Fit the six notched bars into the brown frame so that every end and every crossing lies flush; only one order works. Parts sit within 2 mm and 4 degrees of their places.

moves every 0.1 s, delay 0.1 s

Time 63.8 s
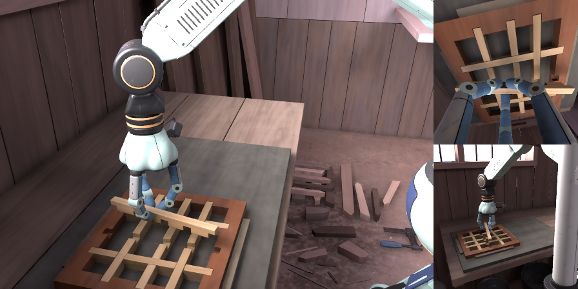C527 R477610397503600495565494424014t500484645i510503646m483509647e545497412

R497507489499490501500
R498505495
R499502499
R500501500500500500500
hold
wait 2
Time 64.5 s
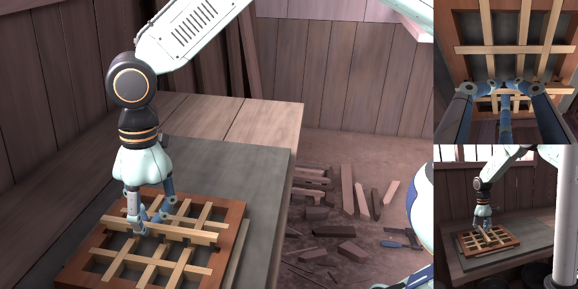C527 R476613394503600495572494430014t500484645i510503646m483509647e544499410

hold
R500500500500500501500
R501500500499499501500
R501501500499498501500
R501503500499498502500
R501506499
R501508499
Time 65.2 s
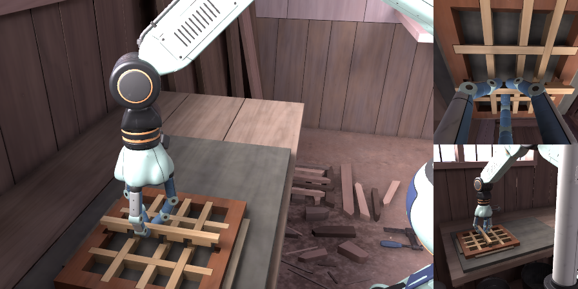C527 R476614394501600494573495432014t500484645i510503646m483509647e544499411

R500509500
R500509500
R500506500
R500503500
R500501499
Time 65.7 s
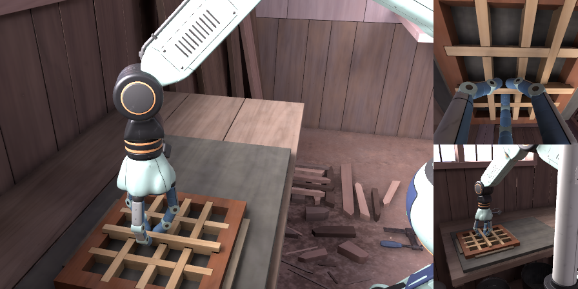C527 R476618394501600493573495432014t500484645i510503646m483509647e543501410

R499501499
R500501500
hold
R501500501
R500501501
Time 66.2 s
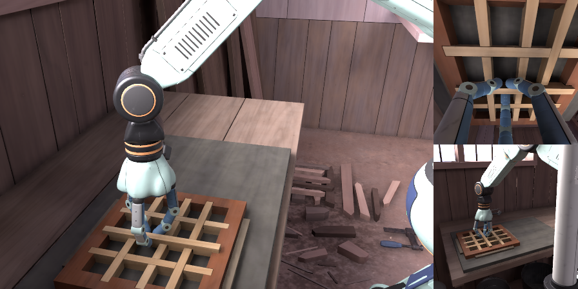C527 R476619394501600493573495432014t500484645i510503646m483509647e543501410

hold
R500502500
R500503499
hold
R500501500
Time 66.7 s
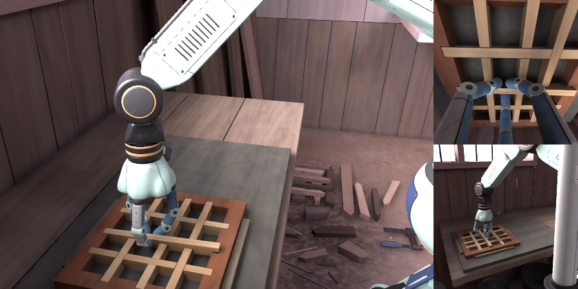C527 R476619394501600493573495432014t500484645i510503646m483509647e543502410

hold
hold
R501497501500501503500m505498498
R502494501501502505500t500499500i499502499m503499498
R502492501t500496501i505505500m501500499
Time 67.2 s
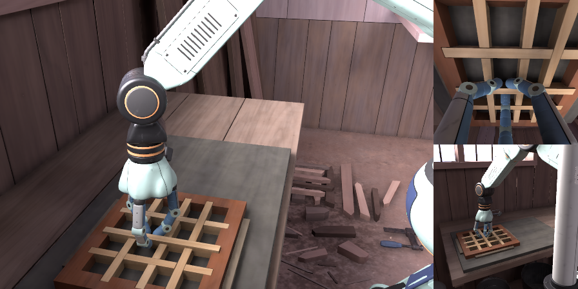C527 R476619394498600494573497431014t500485645i510503646m483510647e543501411

R501492501t500494501i508507501m499501500
R500492500t500495501i509508501
R500492500i507506501
R500491500i503502500
R500489500t500494500i505503500m495503500
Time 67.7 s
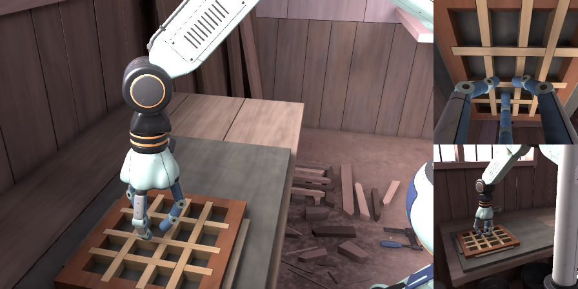C527 R477614394496600494572499431027t500479646i519511646m482510647e545497411

R500480500t500483500i514508500m484509500
R500471500t500479500i518510500m482511500
R500468500502500499500
R500468500504500497500
R499474500504500497500
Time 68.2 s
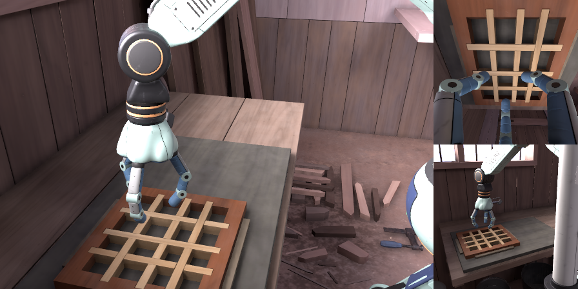C527 R477601394497600496572500431066t500458647i535520647m465521647e550490411

R500482500503500498500
R500489500m499500500
R500494500501500499500
hold
hold
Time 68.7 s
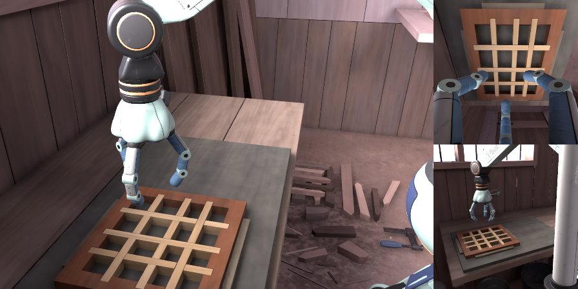C527 R477593394500600500572500431070t500457647i537521646m463521647e551488410

hold
R500500500
hold
hold
hold
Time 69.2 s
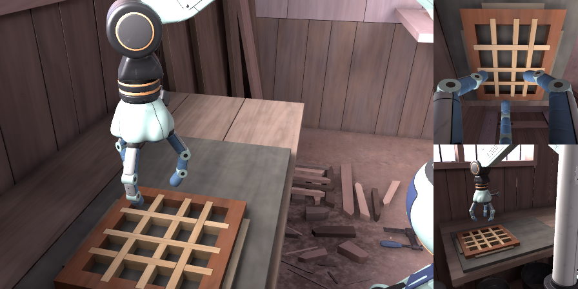C527 R477593394500600500572500431070t500457647i537521646m463521647e551488410

hold
hold
hold
hold
hold
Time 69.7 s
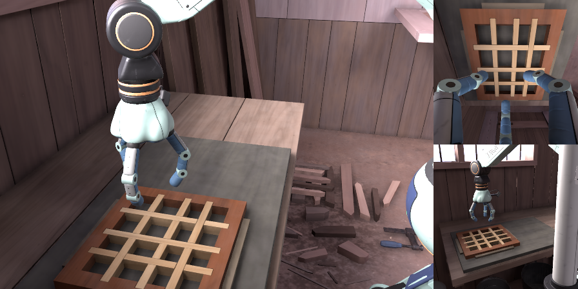C527 R477593394500600500572500431070t500457647i537521646m463521647e551488410

done
